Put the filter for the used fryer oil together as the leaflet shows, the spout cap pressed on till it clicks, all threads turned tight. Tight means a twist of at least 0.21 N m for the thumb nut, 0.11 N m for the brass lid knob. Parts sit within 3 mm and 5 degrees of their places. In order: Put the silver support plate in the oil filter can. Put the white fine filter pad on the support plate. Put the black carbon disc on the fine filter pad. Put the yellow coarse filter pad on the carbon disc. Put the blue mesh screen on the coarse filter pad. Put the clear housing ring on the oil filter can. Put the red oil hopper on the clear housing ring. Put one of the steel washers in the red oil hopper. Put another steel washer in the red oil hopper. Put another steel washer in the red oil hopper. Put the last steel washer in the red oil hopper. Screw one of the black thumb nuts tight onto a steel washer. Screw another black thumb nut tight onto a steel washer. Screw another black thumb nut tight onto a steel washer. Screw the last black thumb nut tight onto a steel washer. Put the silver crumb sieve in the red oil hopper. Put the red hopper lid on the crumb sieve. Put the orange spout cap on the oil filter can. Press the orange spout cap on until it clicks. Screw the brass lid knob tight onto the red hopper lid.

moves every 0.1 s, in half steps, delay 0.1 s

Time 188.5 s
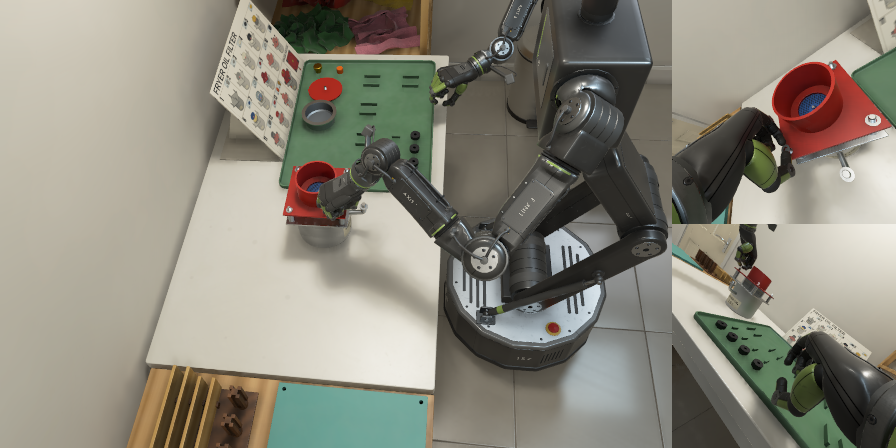C555 R540813568448582476425443467011t517529606i517566608m507543574r491541566l479539559e616743640 L474790463500600500600500507003t518467607i518442608m507457571r490460563l478461557e551769416

L502504499
L502504499t499499499i500502499
Lt500499500i500501500
Lt500501500i500499500
Lt500504501i499497500
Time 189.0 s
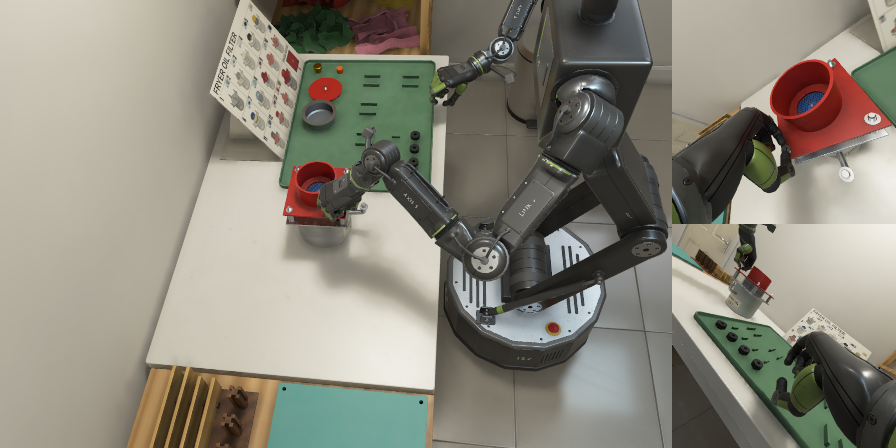C555 R540813568448582476425443467011t517529606i517566608m507543574r491541566l479539559e616743640 L474791463500600500600500507003t517467607i518442609m507457571r490460563l478461557e552769416

Lt500506500i499494500
Lt500504499i499493499m500500502r500500501l500500501
Lt500501499r500500502l500500502
Lm499500503
Lr500500502
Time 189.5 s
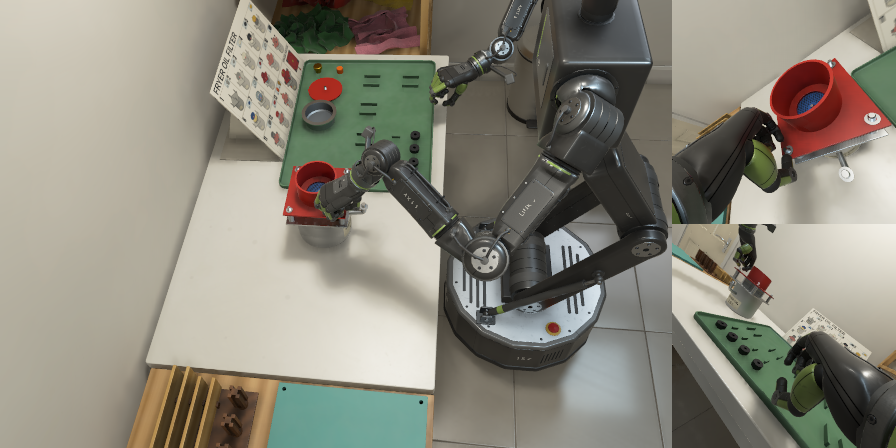C555 R540813568448582476425443467011t517529606i517566608m507543574r491541566l479539559e616743640 L474791463500600500600500507011t518472607i517435608m507457573r490460564l478461558e552769416

Ll501500501
hold
hold
L502480499
L502458499
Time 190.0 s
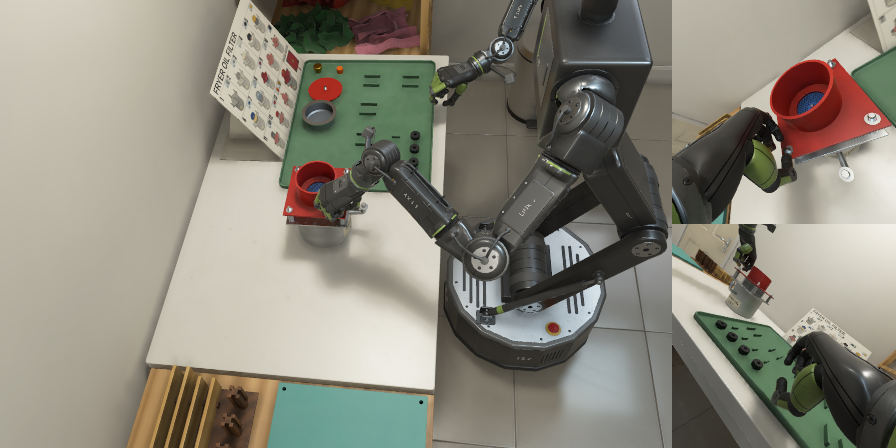C555 R540813568448582476425443467011t517529606i517566608m507543574r491541566l479539559e616743640 L474791463500600500600500507011t518472607i517434608m506457574r490460566l479461559e552769416

L500438498
L500428498
L502436500
L502454500
L502478500
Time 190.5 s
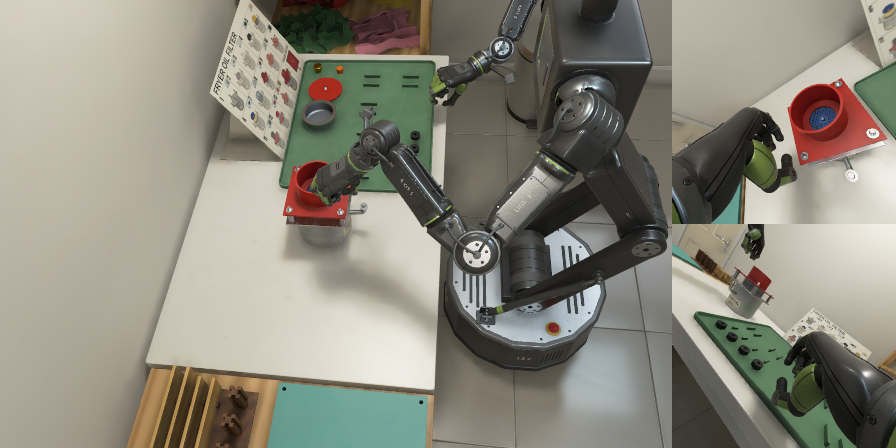C555 R540813568448582476425443467011t517529606i517566608m507543574r491541566l479539559e616743640 L474776463500600500600500507011t518472607i517434608m506457574r490460566l479461559e546764417

L502492499
hold
hold
hold
hold
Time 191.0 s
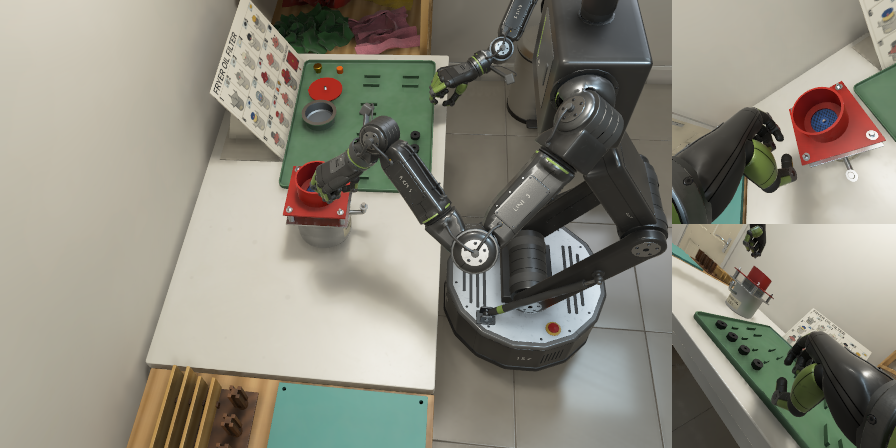C555 R540813568448582476425443467011t517529606i517566608m507543574r491541566l479539559e616743640 L474774463500600500600500507011t518472607i517434608m506457574r490460566l479461559e545763417

Lt500502504i500496506m500500504
Lt500513513i499485515m499495522
Lt500526517i500471517m499473543
Lt499534512i506467509m500448545
Lt500526504i504479502m501448528
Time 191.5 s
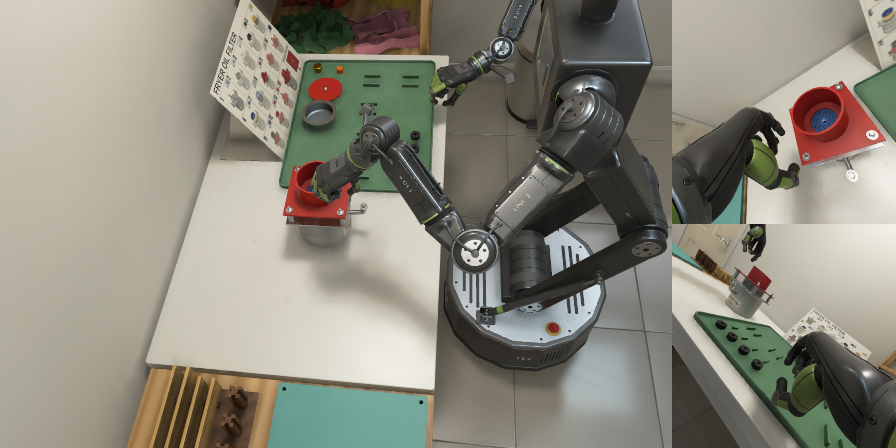C555 R540813568448582476425443467011t517529606i517566608m507543574r491541566l479539559e616743640 L474774463500600500600500507048t518490622i517410625m505445608r490460566l479461559e545763417

Lt498514499i505490499m501462508
Lt498507498i503497499m501481500
hold
Lt499502500
hold
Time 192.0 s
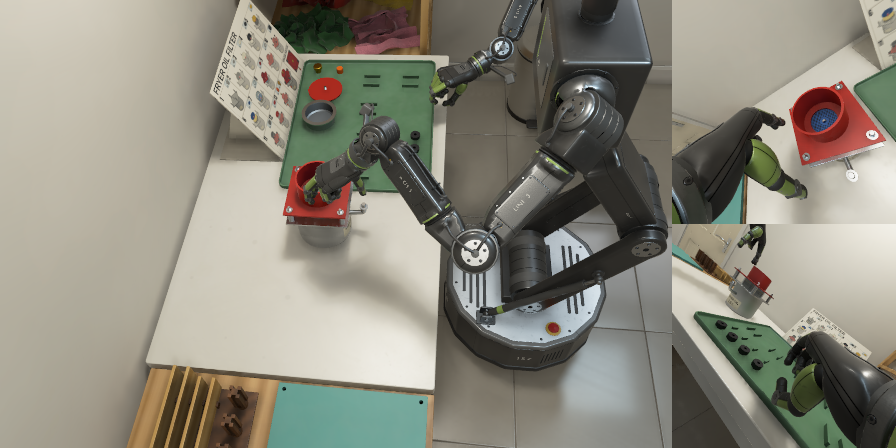C555 R540813568448582476425443467011t517529606i517566608m507543574r491541566l479539559e616743640 L474774463500600500600500507096t515512623i523398625m506394625r490460566l479461559e545763417

hold
L502494499t500497501i500498500m500501500
L502480500t500484502i500509500m500512500
L507464506500498500500t500487501
L522456521500494500500t500487500i500510499m500512500e478484513
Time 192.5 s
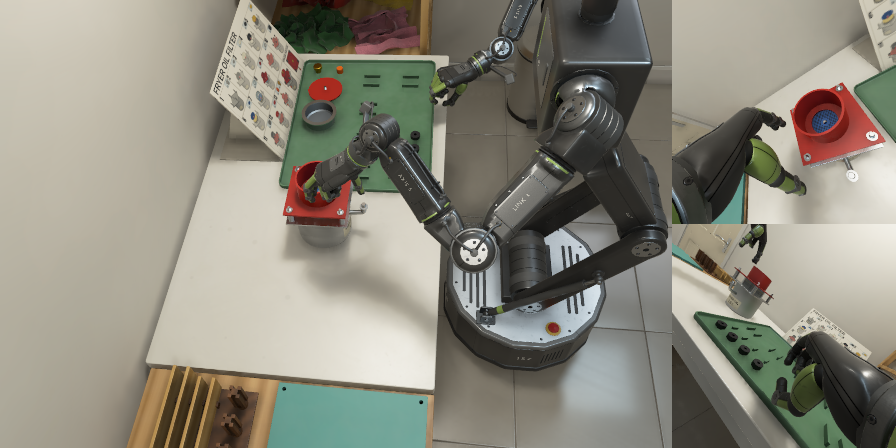C555 R540813568448582476425443467011t517529606i517566608m507543574r491541566l479539559e616743640 L474771464500600500600500507086t515503625i523404626m506400625r490460566l479461559e544762417

L540460542500492500500t500491499i500509499m500512500e476490523
L557488565500490500500t500488500i500511500m500512500e483510539
L571520582500488500500t500487500i500513500m500512500e492528552
L578540590500488500500t500494500i500505500m500510500e495524548
L579546592500488500500t500497500i500505500m500505500e476482523
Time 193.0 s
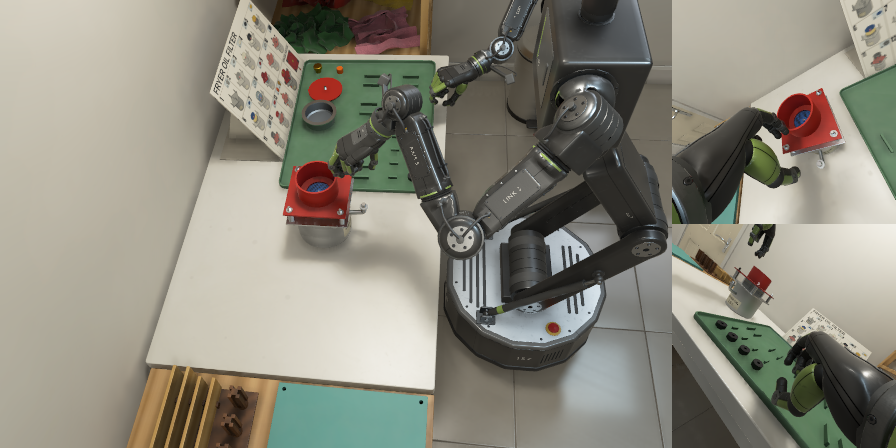C555 R540813568448582476425443467011t517529606i517566608m507543574r491541566l479539559e616743640 L488769480500600500599500516051t515486624i523421625m506419625r490460566l479461559e540763425

L578550590500488500500t500502500i500501500m500501500e457442510
L577554584500486500500t500495500i500504500m500502500e447432525
L572564578500486498500t500498500i500501500e452446548
L569574575500486498500t500495500i500503500m500503500e464472568
L562584568500486498500t499500500i501500500m500501500e485508574
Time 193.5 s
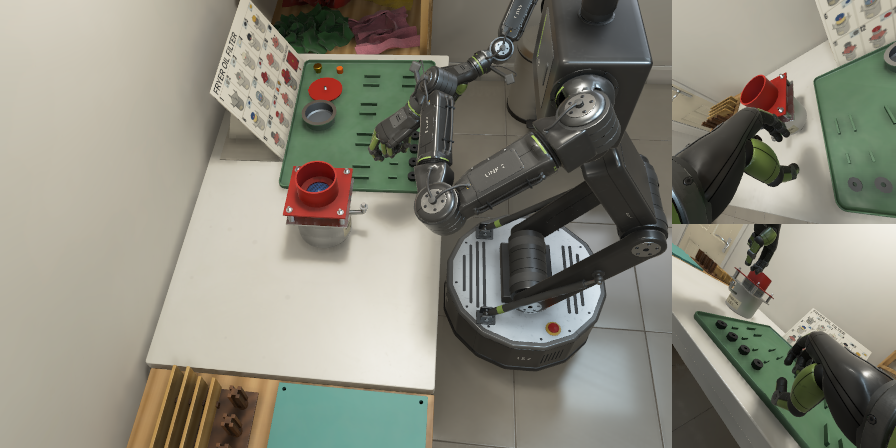C555 R540813568448582476425443467011t517529606i517566608m507543574r491541566l479539559e616743640 L508786504499600499596501528044t515483624i523424625m506424625r490460566l479461559e530753434

L556594560502488499500t500501500e495518573
L541600544502488500500t500501500i500499500m500499500e499512559
L526596529502490500500e508522545
L517580514502492500500e516532526
L509560504500494500500e515530514
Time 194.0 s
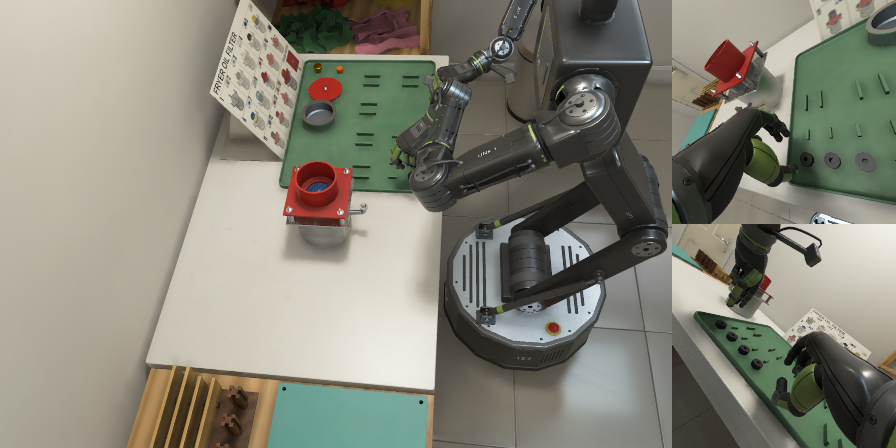C555 R540813568448582476425443467011t517529606i517566608m507543574r491541566l479539559e616743640 L519812517500600500592500538044t515483624i524424625m506424625r490460566l479461559e528756452

L504534501500496500500e509516506
L502516499
hold
L500500498
hold
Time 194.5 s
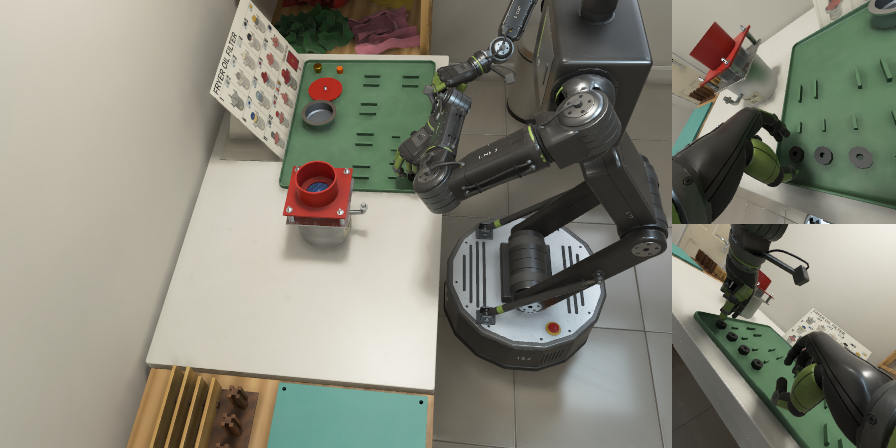C555 R540813568448582476425443467011t517529606i517566608m507543574r491541566l479539559e616743640 L520819518500600500591501541044t515483624i523424625m506424625r490460566l479461559e531760454

hold
hold
hold
hold
hold
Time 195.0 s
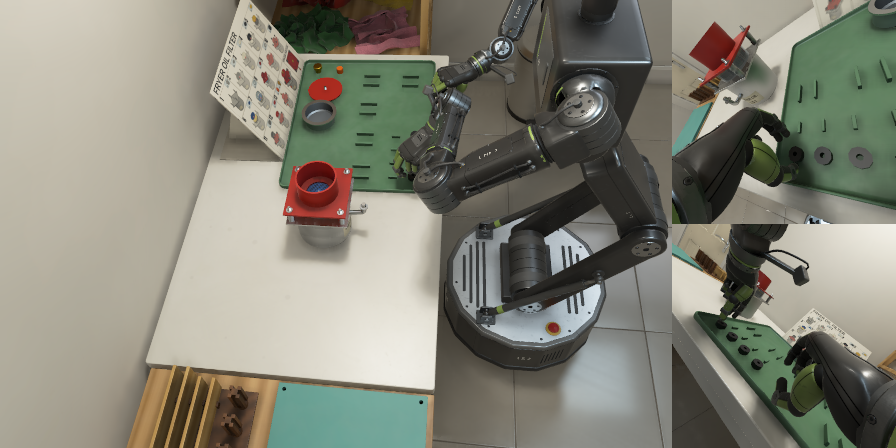C555 R540813568448582476425443467011t517529606i517566608m507543574r491541566l479539559e616743640 L520819518500600500591500541044t515483624i523424625m506424625r490460566l479461559e531760454

hold
hold
L502510499
L502522499
L504524499
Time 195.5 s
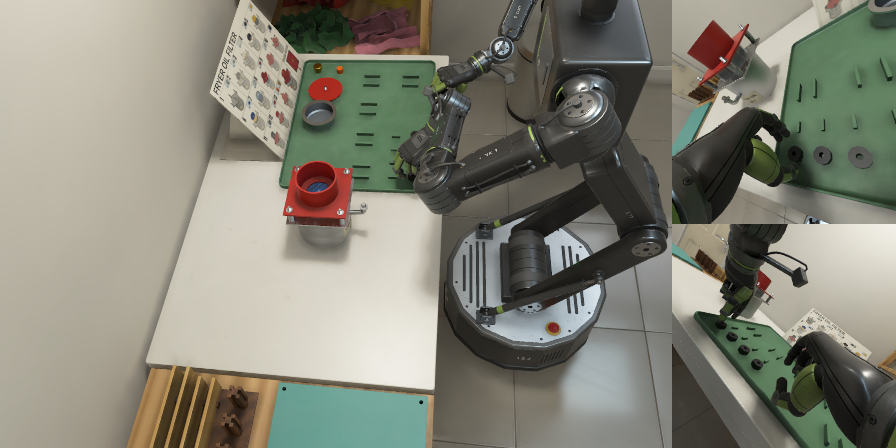C555 R540813568448582476425443467011t517529606i517566608m507543574r491541566l479539559e616743640 L520821518500600500591500541044t515483624i523424625m506424625r490460566l479461559e531761454

L504524499
L502522499
L500516498
L500508498
hold
